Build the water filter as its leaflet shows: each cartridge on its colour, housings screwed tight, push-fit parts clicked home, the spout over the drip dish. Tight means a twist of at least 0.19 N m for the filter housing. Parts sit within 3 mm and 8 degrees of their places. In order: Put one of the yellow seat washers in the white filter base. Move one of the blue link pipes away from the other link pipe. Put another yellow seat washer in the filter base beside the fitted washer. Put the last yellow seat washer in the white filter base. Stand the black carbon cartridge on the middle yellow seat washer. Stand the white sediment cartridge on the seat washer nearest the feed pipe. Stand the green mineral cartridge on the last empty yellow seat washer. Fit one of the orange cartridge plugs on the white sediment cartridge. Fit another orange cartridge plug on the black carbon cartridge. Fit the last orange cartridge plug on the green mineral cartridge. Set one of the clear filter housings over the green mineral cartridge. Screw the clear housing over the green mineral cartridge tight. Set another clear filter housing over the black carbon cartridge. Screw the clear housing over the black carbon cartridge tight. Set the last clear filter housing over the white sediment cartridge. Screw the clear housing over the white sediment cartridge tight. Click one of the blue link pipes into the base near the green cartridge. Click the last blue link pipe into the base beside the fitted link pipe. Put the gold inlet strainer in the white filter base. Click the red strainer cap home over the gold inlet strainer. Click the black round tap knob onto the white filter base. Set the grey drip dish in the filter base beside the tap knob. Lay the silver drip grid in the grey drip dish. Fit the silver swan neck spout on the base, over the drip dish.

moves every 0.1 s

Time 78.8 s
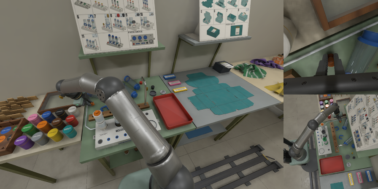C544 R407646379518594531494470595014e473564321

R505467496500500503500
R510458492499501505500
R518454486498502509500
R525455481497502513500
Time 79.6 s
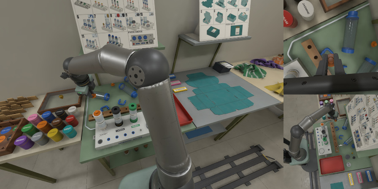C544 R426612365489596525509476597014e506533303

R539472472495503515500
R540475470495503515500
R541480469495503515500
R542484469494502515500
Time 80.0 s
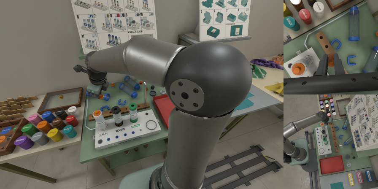C544 R444601352468593520518485597014e522523276

R543491469494502515500
R542498470494502514500
R534505475495502511500
R523510483496501508500
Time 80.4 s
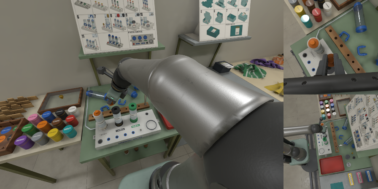C544 R461600339450585514523497597014e525523252

R511508492498500504500
hold
R500500500
hold
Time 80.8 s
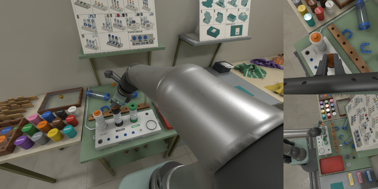C544 R464602337447584513523500597014e526523249

R500501500
R500506501
R500511501500500499500
R500512500
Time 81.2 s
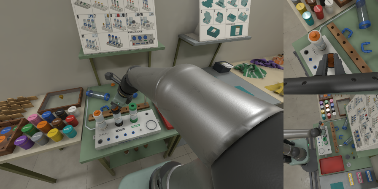C544 R464605337448584513523500597014e526523251

R500511499
R500506500
hold
hold
R500500500500500500510
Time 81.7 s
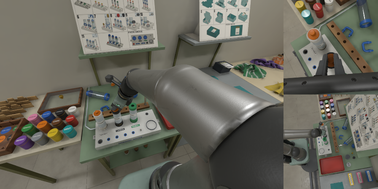C544 R464607337448584513523499597014e526523252

hold
hold
hold
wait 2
R500493501500499499500
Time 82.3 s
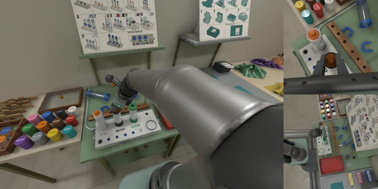C544 R464607337448584513523499597024e526523252

R499485504502498498500
R492481513507495493500
R484484524512492488500
R479500535515488483500
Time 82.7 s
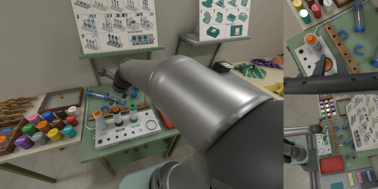C544 R461600343456588518515487598024e525522255

R479518542515486480503
R480529546514486479500
R482534546514485479500
R482535545514485480500
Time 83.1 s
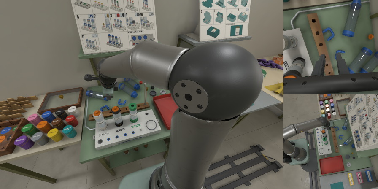C544 R452611362479593531486466593027e522524283

R482534546514486479500
R482531548512486478500
R482527550510486477503
R483522553508487476500
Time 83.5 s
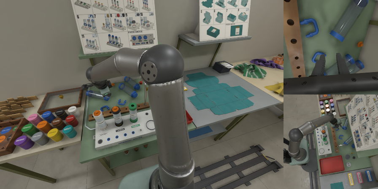C544 R443624384501590544454461580029e509534308

R483518554506488474500
R483515555504488473500
R482512555504488474500
R483510555504488474500
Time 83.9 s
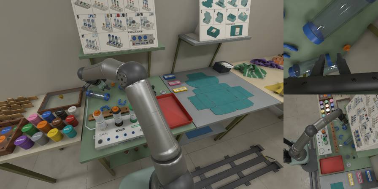C544 R435630408525581553428479566030e490555326

R483510553504489475500
R490512544503491481500
R497513532502494488500
R501507518502497494500
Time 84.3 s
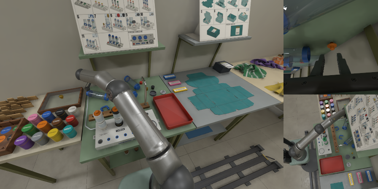C544 R431635427539570560417499556030e475578334

hold
R501499500
hold
R501502502
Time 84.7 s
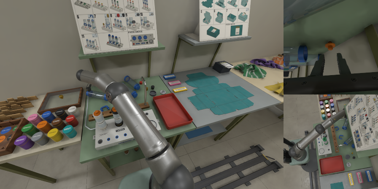C544 R431636429540568561416500555030e474580334

R506508508
R511516514
R512518516
R510516515
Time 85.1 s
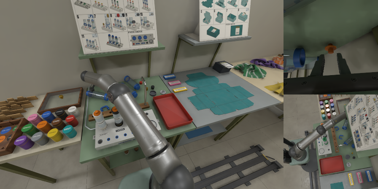C544 R434641434540568561416500555030e475584337

R507512511
R504508507
hold
R501502501
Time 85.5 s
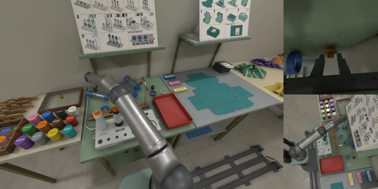C544 R436645437540568561416500555030e476587339

R501500500500500500477
hold
hold
hold
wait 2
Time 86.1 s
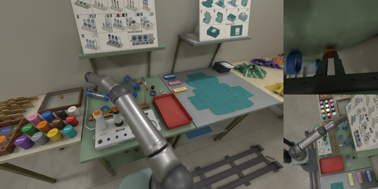C544 R437645437540568561416500555014e476587339

R500490499
R502479495
R508471482500501500500
R515468468500502500500
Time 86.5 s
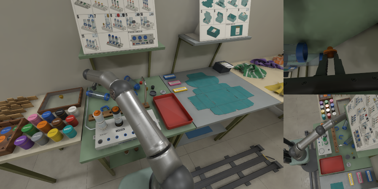C544 R439636432540568561417499556014e478578336

R520468457499503500500e524443478
R523472451499503500500e526446474
R523474448499503500500e525450470
R523473447499503500500
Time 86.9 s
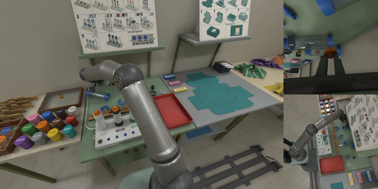C544 R449623410542568560419499558014e489554325

R524474448499503499500
R525475448499504499500
R525476448500504500500
R526476448500503500500
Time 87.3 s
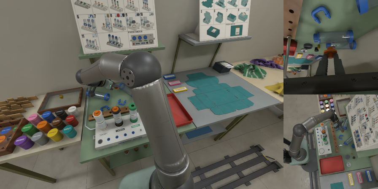C544 R460612387545568558422499562014e500537308

R527477448499503500500
R527478449499503500500
R528479449499503500500
R530480448499504499500
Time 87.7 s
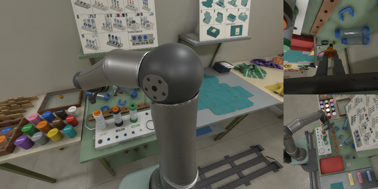C544 R473603365547568556424499565014e511526288

R532483449499504499500
R533489453500503500500
R530499463500502500500
R523508476499502500500
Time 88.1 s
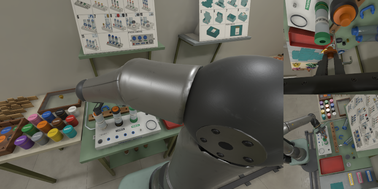C544 R487600346549568554427499568014e523522267

R512508489
R504502497
hold
hold
R500506499
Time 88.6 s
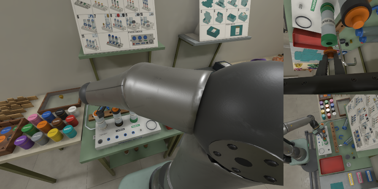C544 R489601345550569553427500569014e525522265

R500512499
R500513499
R500510500
R500506500
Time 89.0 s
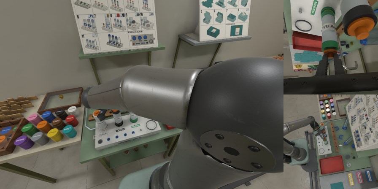C544 R489606344550569553427500569014e523522267

hold
hold
hold
R500500500500500500510
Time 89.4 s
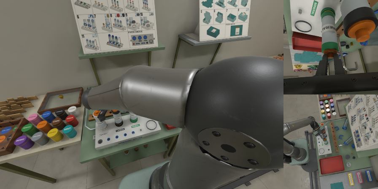C544 R489607344550569553427500569014e523522267

hold
hold
hold
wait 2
R496493499
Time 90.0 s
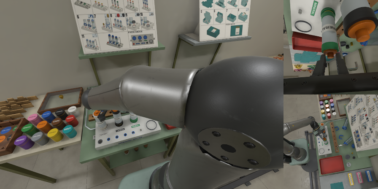C544 R489606344550568553427500569024e523522267

R491485498500501501504
R478483505502505504500
R465486515503508508507
R455497526504511511500
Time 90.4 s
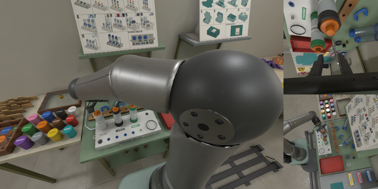C544 R477600348548571551434492575035e520522272

R452507532505514513506
R451517535505515514500
R453524533505515514507
R455529532504515513500
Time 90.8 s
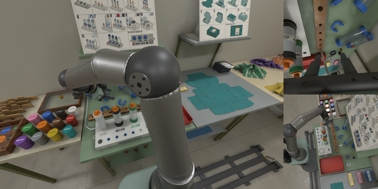C544 R455608363544578545457475587048e505529293

R456533531504515512507
R456534530505515513500
R456533530505515513506
R455530532504516513500
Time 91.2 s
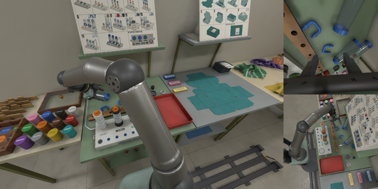C544 R436623376540583539485464592061e489543310

R453527533503516512507
R453521533503516511500
R453516533503515511504
R458512529503513510500
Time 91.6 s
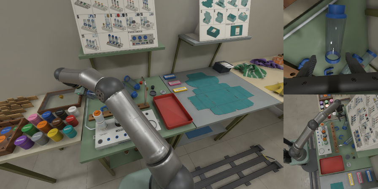C544 R415631391534588533513460591072e472565321

R467508524503511508500
R481504513502506505500
R493501505
hold
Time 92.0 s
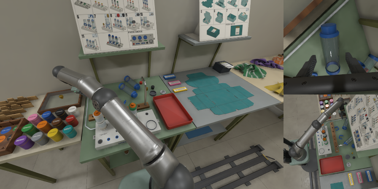C544 R408633395532589532523460589072e463580324

hold
R504511505
R508521509
R509524510
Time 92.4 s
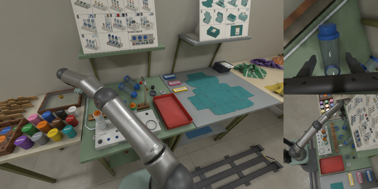C544 R410639398532589533523459589072e465580326

R508521508
R506516506
R503510504
R501504501
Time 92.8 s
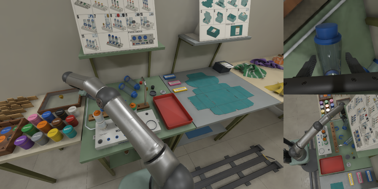C544 R412645400532589533523459589072e466581328

hold
R500500500
R500501500500500500472
hold
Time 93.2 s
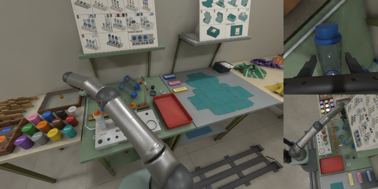C544 R413645400532589533523459589056e466581328

hold
hold
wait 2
R500490499
R502480497500499501500e508487500
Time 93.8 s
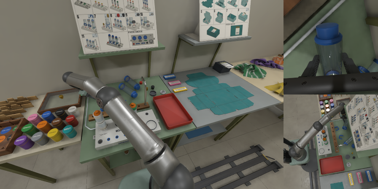C544 R413644400532589533523459589056e466581327

R507475491501496505500
R513474484502494509500
R518473476502492512500
R522476471503489514500
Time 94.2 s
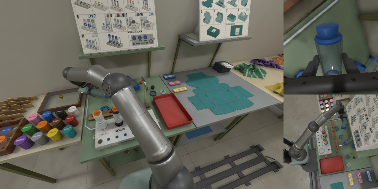C544 R418633394518591538520459589056e481558323

R525478467503487515500
R527477463503486516500
R528476461503486518500
R528473463503486518500
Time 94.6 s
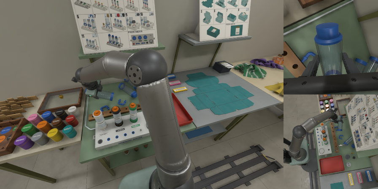C544 R429622378485589543512458590056e506534306

R526472467502487516500
R522474473500488513500e533481453
R518476479498489511500
R516477483496490509500
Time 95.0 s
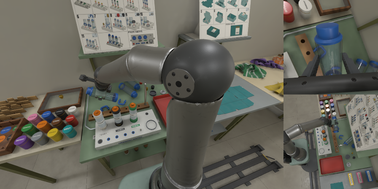C544 R440610366460582540504458591056e522524285

R516476484495490508500
R516473483495489509500
R516468483494488511500
R517464482494487512500
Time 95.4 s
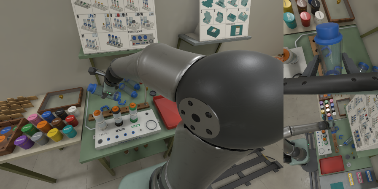C544 R448599358444579526495465594056e522522269

R521457480493485513500
R525451477492483515500
R528449476491481517500
R531452476490480517500
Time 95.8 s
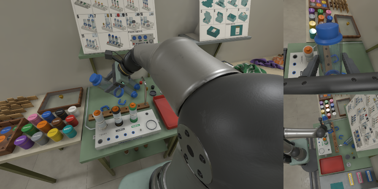C544 R459579349425566503479473594056e521522260

R537463480487481518500
R541478484484483519500
R543500493479486518500
R542516499477488516500
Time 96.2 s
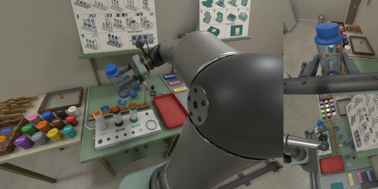C544 R476570342414541471463487592056e527522272

R534523503482491512500
R523522502488495508500
R511513500494497504500
hold
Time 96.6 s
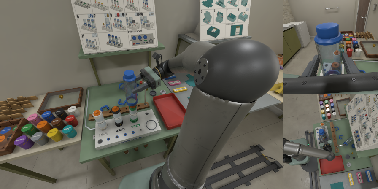C544 R486579342413523457456499590056e535525287

R500500500
hold
hold
R500500500
R501505500
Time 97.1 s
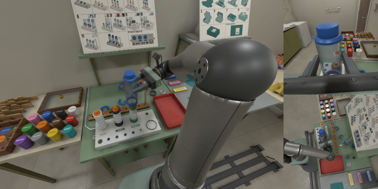C544 R486579343413523456455499589056e535525288

R501511500e507501506
R500519501e508503509
R501526500e507504513
R500532500
